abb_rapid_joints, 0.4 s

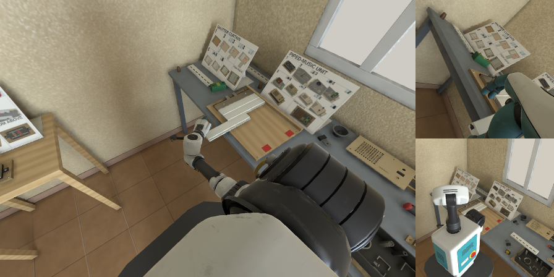R joints 8 7 66 -63 -52 84, 484 -413 833, 17 -43 -88, 56 -70 45, 72, tips 15 3 124, 23 91 126, 6 91 126, -10 40 66, -21 39 59. Torso joints 449. Base. Head -42 54. Camera 46 -51 1542, 44 -39 -81, -67 -74 0
MoveAbsJ [7.6,7.0,65.7,-62.7,-52.0,83.9], vmax, fine, tool0;
g_MoveTo 72.2;
Set_thumb [14.8,3.3,124.4];
Set_index [23.4,90.5,125.6];
Set_middle [6.4,90.5,125.5];
Set_ring [-9.9,40.0,66.0];
Set_little [-21.0,39.2,59.4];
Set_torso [449.4];
Set_base [0.0,0.0,0.0];
Set_head [-41.9,54.1];

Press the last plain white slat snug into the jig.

MoveAbsJ [7.3,12.8,63.5,-58.2,-48.7,84.9], vmax, fine, tool0;
g_MoveTo 72.5;
Set_thumb [15.3,3.3,124.4];
Set_middle [6.4,91.3,125.5];
Set_ring [-10.0,40.2,65.5];
Set_little [-21.5,39.2,58.7];
